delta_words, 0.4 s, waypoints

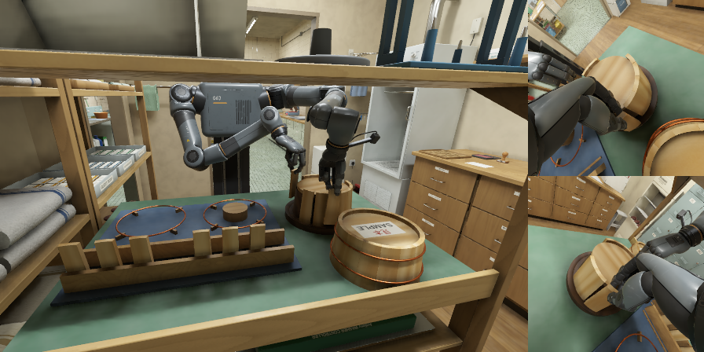R 123 267 883, 4 100 -2, 77 -5 -64, 6, tips 17 35 123, 24 58 124, 6 57 124, -14 43 56. L 226 277 702, 2 97 -24, 8 -24 -97, 5, tips 18 -29 126, 24 -50 121, 6 -49 118, -13 -40 67. Base. Camera 1227, 0 32 95, 100 -1 0

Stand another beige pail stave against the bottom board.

R right 9 down 10 near 7 tipaway 1 ccw 4 tipleft 2 close 6t502515495i499492497m500495497r500500500 L left 1 down 5 away 5 cw 4 tipright 4 close 5t502484496i499507497m500504497r500500500 B500500500
